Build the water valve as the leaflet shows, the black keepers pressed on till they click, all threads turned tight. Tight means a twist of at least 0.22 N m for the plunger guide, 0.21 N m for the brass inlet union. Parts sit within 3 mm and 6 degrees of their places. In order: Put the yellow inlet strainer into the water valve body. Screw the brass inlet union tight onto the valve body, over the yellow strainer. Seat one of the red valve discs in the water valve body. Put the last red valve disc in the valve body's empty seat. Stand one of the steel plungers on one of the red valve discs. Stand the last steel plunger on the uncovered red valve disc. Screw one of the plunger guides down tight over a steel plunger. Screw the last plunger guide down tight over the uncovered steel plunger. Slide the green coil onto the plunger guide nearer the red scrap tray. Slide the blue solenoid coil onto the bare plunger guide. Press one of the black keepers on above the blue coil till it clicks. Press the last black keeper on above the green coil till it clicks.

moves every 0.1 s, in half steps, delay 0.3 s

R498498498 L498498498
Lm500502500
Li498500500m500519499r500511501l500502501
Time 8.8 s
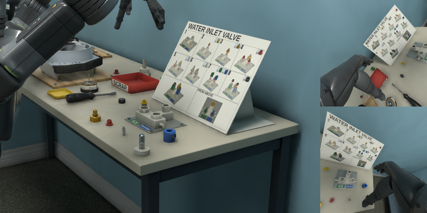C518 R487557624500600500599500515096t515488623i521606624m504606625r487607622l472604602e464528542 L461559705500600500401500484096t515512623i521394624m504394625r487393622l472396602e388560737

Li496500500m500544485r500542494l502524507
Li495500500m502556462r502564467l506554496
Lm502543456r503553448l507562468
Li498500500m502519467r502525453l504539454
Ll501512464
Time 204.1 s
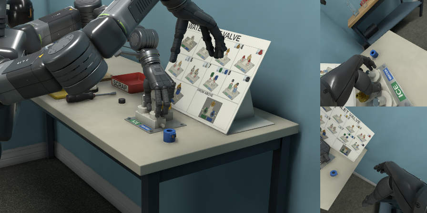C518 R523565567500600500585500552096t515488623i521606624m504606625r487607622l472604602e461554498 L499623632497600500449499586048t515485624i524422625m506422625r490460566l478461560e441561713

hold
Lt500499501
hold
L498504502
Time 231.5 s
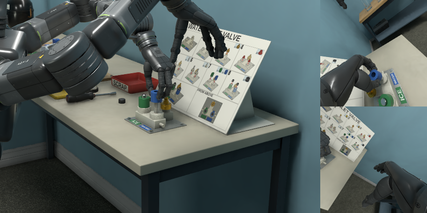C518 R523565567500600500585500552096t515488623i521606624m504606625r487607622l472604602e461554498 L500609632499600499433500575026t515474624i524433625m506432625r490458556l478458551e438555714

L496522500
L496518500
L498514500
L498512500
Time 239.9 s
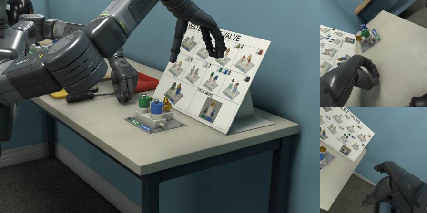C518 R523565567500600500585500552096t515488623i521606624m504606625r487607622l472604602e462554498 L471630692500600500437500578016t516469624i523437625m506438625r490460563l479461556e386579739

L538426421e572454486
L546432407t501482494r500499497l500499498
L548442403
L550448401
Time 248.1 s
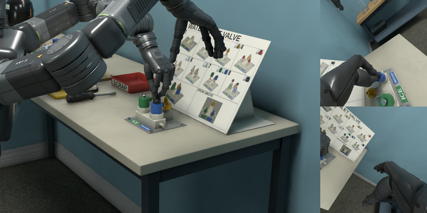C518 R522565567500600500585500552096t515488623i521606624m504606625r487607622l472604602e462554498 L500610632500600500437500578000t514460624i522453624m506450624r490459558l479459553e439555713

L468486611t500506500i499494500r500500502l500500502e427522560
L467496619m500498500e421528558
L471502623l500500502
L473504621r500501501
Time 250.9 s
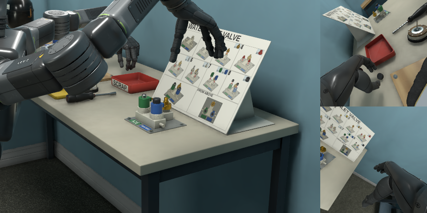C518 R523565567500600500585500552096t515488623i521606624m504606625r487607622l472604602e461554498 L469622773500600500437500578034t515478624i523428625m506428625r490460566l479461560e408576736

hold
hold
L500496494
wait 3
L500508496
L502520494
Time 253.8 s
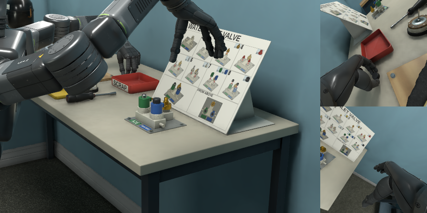C518 R523565567500600500585500552096t515488623i521606624m504606625r487607622l472604602e462554498 L470632772500600500437500578019t515473625i524438626m506439626r490460566l479461560e408579736

L500478496t502486496i499508497r500500497l501500497
L502456486m500506497r500500497l501500497
L503432466i498509497
L507418440t503486496r499500497l500500498
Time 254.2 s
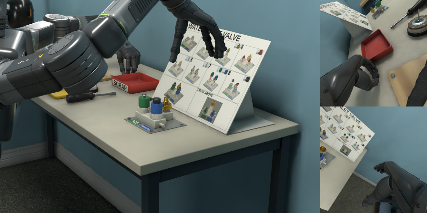C518 R523565567500600500585500552096t515488623i521606624m504606625r487607622l472604602e462554498 L469631772500600500437500578016t514470624i524439626m506438625r491460563l479461557e407579736

L512418414t503485496r499500497l500500498e440480509
L518428394l500500498e448488507
L519438382t503484495i499510497m499506498r500499498l500499498e462494503
L521448378t503482495m499507498e474498501
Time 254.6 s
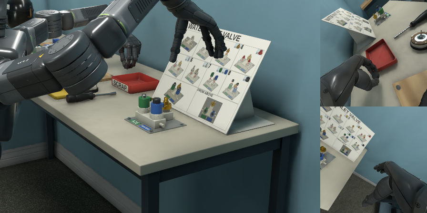C518 R523565567500600500585500552096t515488623i521606624m504606625r487607622l472604602e461554498 L471617763500600500437500578016t514470624i524439626m507439624r490460560l479461555e400575738

L521454376r500499499l500499499e486496498
L521460374i497510496r500499499l500499499e498492498
L521464374e508488498
L521468374e516482496
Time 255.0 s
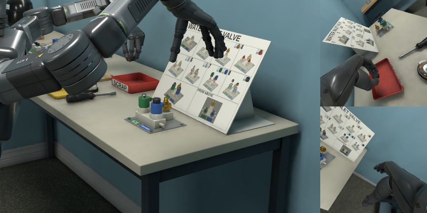C518 R523565567500600500585500552096t515488623i521606624m504606625r487607622l472604602e461554498 L475605739500600501437499578015t515469624i525439626m506439625r490460558l479460552e392573739

L521470372r500499499l500499499
L521474372
L521478372
L519482372r499498499
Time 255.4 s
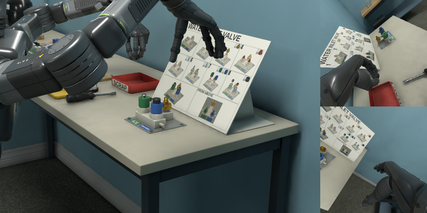C518 R523565567500600500585500552096t515488623i521606624m504606625r487607622l472604602e462554498 L480599713500600501437499578015t515470624i523439626m506439625r490459557l478459552e393571738

L521486372e556466481
L521494370e561460475
L521502372e565464471
L519514374e567468467
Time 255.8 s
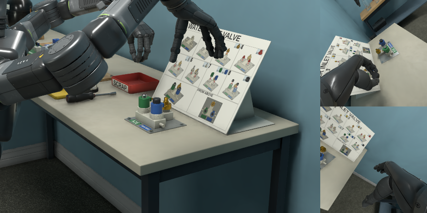C518 R523565567500600500585500552096t515488623i521606624m504606625r487607622l472604602e462554498 L485594686500600500437500578015t515470624i523439626m506439625r490457556l478458551e402566736

L519530382e569474462
L516544406
L511550438
L503548468
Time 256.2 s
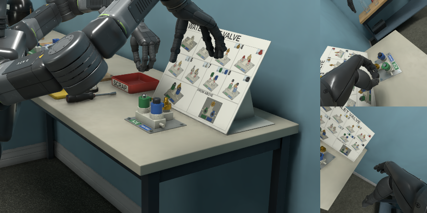C518 R523565567500600500585500552096t515488623i521606624m504606625r487607622l472604602e462554498 L489597659499600500437499578015t515470624i523439626m506439625r490457555l478458551e416558730

L500538486
L498520496
L498508500
hold
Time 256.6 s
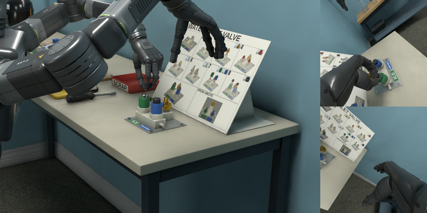C518 R523565566500600500585500552096t515488623i521606624m504606625r487607622l472604602e461554498 L491606647499600500437499578015t515470624i523439626m506439625r490457555l478458551e426557724

hold
hold
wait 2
L498498502
L498498504
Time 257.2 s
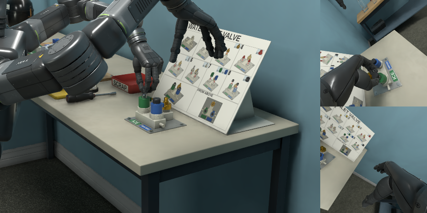C518 R523565567500600500585500552096t515488623i521606624m504606625r487607622l472604602e461554498 L491609646500600500437500578015t515470624i523439626m506439625r490457555l478458551e426558724

L498498502t502483495
hold
hold
L496502498498500498500
L494504498
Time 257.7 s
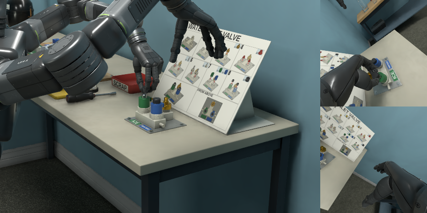C518 R523565567500600500585500552096t515488623i521606624m504606625r487607622l472604602e461554498 L491609647500600500437500578015t515470624i523439626m506439625r490457555l478458551e426558725

L494506500
L496506500498500500500
L498508500
L498508500
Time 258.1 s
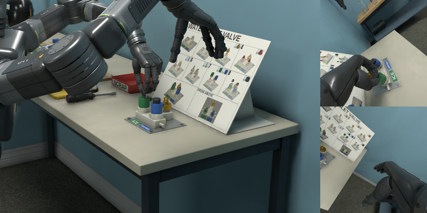C518 R523565567500600500585500552096t515488623i521606624m504606625r487607622l472604602e461554498 L491610646501600499437501578015t515470624i523439626m506439625r490457555l478458551e425559725

L498508500
L498510500
hold
L498500500
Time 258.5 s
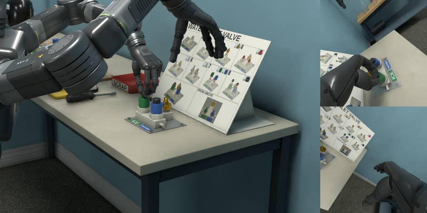C518 R523565567500600500585500552096t515488623i521606624m504606625r487607622l472604602e461554498 L491611646501600498437502578015t515470624i523439625m506439625r490457555l478458551e425560725

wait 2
Lt501491498i499505499m500503499
Lt501500500i500500501m500501500
Lt500501500i500499500m500499500
Lt500501500i500499500m500498500
Lt500502500i500498499m500497500
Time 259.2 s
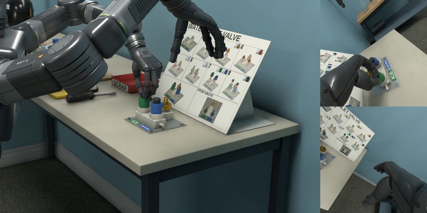C518 R523565567500600500585500552096t515488623i521606624m504606625r487607622l472604602e461554498 L491612646501600498437502578016t514470625i523439626m506439625r490457555l478458551e425561726

Lt500502500i500497500m500497500
Lt500502500
Lt500501500i500497500r500501502l500501501
Lt501500500m500499500r501504504l501503503
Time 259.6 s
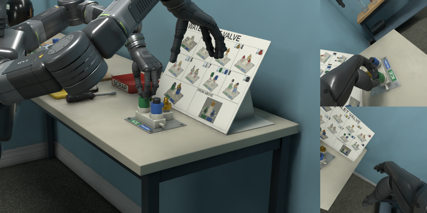C518 R523565567500600500585500552096t515488623i521606624m504606625r487607622l472604602e461554498 L491613646500600498437502578021t514472625i524437626m506436625r490457555l478458551e425561726

Lt501499500r500501505l500501504
L498494500r500501504l501501503
L498488500r500500506l501500506
L498480500502500500500e500482494
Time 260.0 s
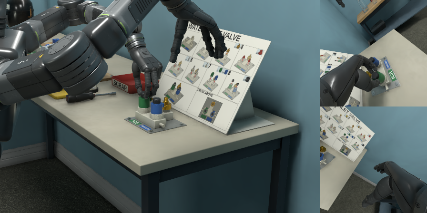C518 R523565567500600500585500552096t515488623i521606624m504606625r487607622l472604602e461554498 L491613646500600498437502578024t515474625i524434626m506434625r490459558l478460553e425561726

L500474500504500500500r500501504e502478492
L500478498r500500502
L498488498
hold
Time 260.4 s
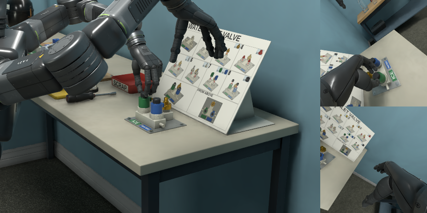C518 R523565567500600500585500552096t515488623i521606624m504606625r487607622l472604602e461554498 L491610647500600499437501578024t515473625i524434626m506434625r490460564l479461559e425559725

hold
Lt500496500i500503500m501503500
Lt500494500i500506500m501505500
Lt500494500m500505500
Lt500494500i500506500m500505500
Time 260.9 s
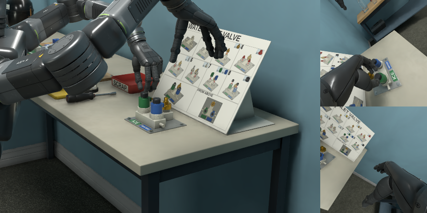C518 R523565567500600500585500552096t515488623i521606624m504606625r487607622l472604602e461554498 L491608646500600500437500578024t515473625i524434626m506434625r490460566l479460559e425557725

Lt500495500i500506500m500505500
Lt500495500i500506500m500505500
Lt500495500i500506500m500505500
Lt500495500i500506500m500505500
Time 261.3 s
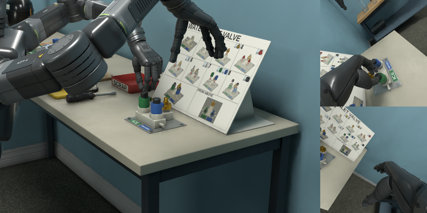C518 R523565567500600500585500552096t515488623i521606624m504606625r487607622l472604602e461554498 L491608646500600500437500578012t515466625i524440626m506439625r490460566l479460559e425557725

Lt500495500m500505500
L498502500t500495499i499504499m500503499
L498508500t500491497i499506498m499504498r500500498l500500498
L498512500t501488495i498506497m499505497r500500497
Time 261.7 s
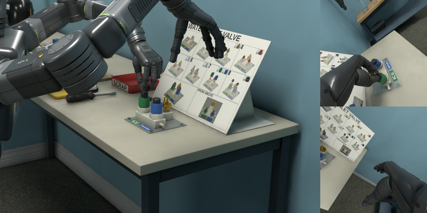C518 R523565567500600500585500552096t515488623i521606624m504606625r487607622l472604602e461554498 L491608646500600500437500578000t515461625i524446626m506446626r490460566l479460559e425557725

L498514500t501488496l501500497
L498518500t502485494i498507497m500506497r500500497
L500522502r500500497l501500498
L500526502502500502500l500500498
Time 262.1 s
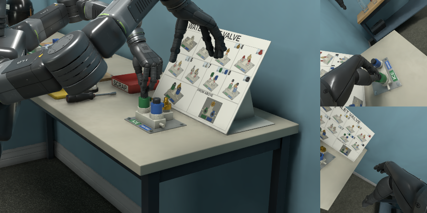C518 R522565567500600500585500552096t515488623i521606624m504606625r487607622l472604602e461554498 L491609646501600500437501578000t515458624i524450626m506449625r490460564l479460558e425558725

L500526502t501486495r500500497l500500498
L500528502l500500498
Lr500499497l500499498
Ll500499498
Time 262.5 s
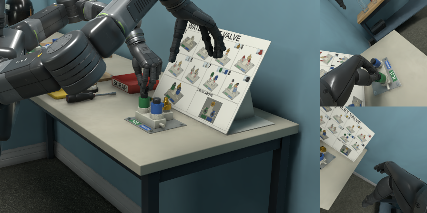C518 R522565567500600500585500552096t515488623i521606624m504606625r487607622l472604602e461554498 L491609646501600500437501578000t515457624i524450625m506450624r490460561l479460555e426558725

Ll500499498
L500526502t501487495r499499499
L500514500t500497498i500498500m500497500r500500501l500500501
L496498504t500515501i501483502m501482502r500500504l500500503
L480474520t500528500i502471501m501474501r500501508l501503505
L459450541t500528501i501475501m500476501l500502506
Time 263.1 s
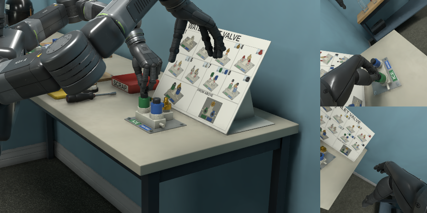C518 R522565567500600500585500552096t515488623i521606624m504606625r487607622l472604602e461554498 L491609646501600500437500578000t515456624i524450625m506450624r490459557l479459552e426558725

L431444566i499483499m499485500l500501504
L414454582i498494499r500500502l500500503e395520546
L408466588e387532543
L412478586
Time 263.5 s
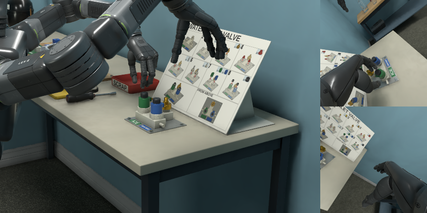C518 R523565567500600500585500552096t515488623i521606624m504606625r487607622l472604602e461554498 L486603652500600500437500578042t515482625i525424626m507424625r490460565l479461558e421558728

L428492572
L447504553
L467512533
L482516514
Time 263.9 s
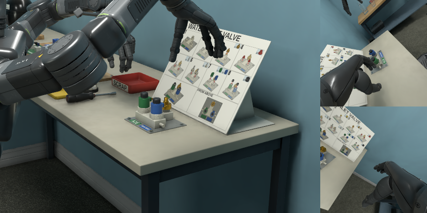C518 R522565567500600500585500552096t515488623i521606624m504606625r487607622l472604602e461554498 L467597671501600500437501578050t515486625i523420626m506420625r490460566l479461560e397565737

L492512504
hold
hold
hold
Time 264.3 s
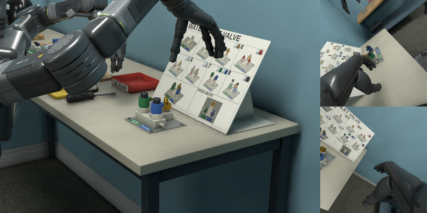C518 R523565567500600500585500552096t515488623i521606624m504606625r487607622l472604602e462554498 L461600677500600500437500578051t515486625i523420626m506420625r490460566l479461560e387572739

hold
hold
hold
hold
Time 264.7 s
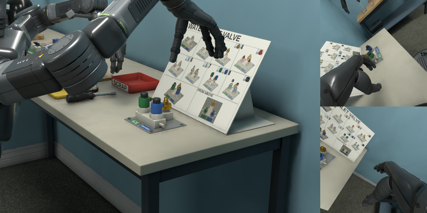C518 R523565567500600500585500552096t515488623i521606624m504606625r487607622l472604602e462554498 L461600677500600500437500578051t515486625i523420626m506420625r490460566l479461560e387572739

hold
hold
hold
hold
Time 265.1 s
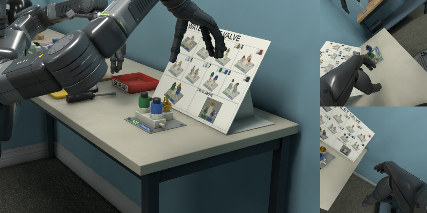C518 R523565567500600500585500552096t515488623i521606624m504606625r487607622l472604602e462554498 L461600677500600500437500578051t515486625i523420626m506420625r490460566l479461560e387572739

done
